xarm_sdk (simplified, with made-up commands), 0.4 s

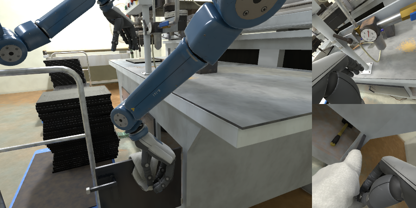R 490 -114 508, -22 7 -97, 70 -69 -21, 0, tips 20 56 177, 24 75 179, 6 71 179, -18 70 173, -39 73 155. L 793 257 970, 0 0 -100, -100 0 0, 136, tips 21 15 175, 30 -148 177, 6 -149 178, -18 -150 173, -40 -147 146. Camera 35 -461 978, 78 55 -30, 57 -82 -4
right.set_servo_cartesian([490.3, -113.7, 508.2, -168.1, 6.1, 46.7])
right.set_gripper_position(0)
right.move_thumb(20.2, 55.7, 177.3)
right.move_index(23.5, 75.3, 178.8)
right.move_middle(5.9, 71.2, 178.6)
right.move_ring(-17.6, 70.2, 172.9)
right.move_little(-39.5, 72.8, 155.1)
left.set_servo_cartesian([792.7, 256.7, 970.3, 179.9, 0.0, -90.0])
left.set_gripper_position(850)
left.move_thumb(21.3, 15.4, 175.3)
left.move_index(29.9, -148.5, 177.0)
left.move_middle(5.7, -149.0, 177.9)
left.move_ring(-17.8, -150.0, 172.6)
left.move_little(-39.9, -147.0, 145.9)

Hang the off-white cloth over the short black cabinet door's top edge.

right.set_servo_cartesian([490.3, -113.8, 508.3, -168.1, 6.1, 46.7])
right.set_gripper_position(67)
right.move_thumb(21.0, 48.9, 176.4)
right.move_index(29.5, 86.7, 178.7)
right.move_middle(5.4, 85.3, 178.2)
right.move_ring(-17.6, 82.1, 172.4)
right.move_little(-39.4, 85.8, 155.1)
left.set_servo_cartesian([792.8, 256.6, 970.2, 179.9, 0.1, -90.0])
